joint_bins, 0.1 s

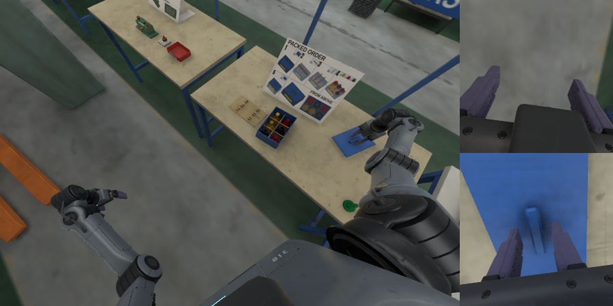R joints 6 50 70 30 -42 -76 -118, 177 -836 34, 0 0 -100, -99 13 0, 40. L joints 21 7 22 76 -13 -99 -9, 527 418 51, 0 0 -100, 0 -100 0, 94. Torso joints 517. Base. Camera 208 -28 804, 31 -18 -93, -51 -86 0

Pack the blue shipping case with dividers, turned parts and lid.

128 129 126 125 131 131 126 0 128 128 128 128 128 128 128 255 128 128 128 128
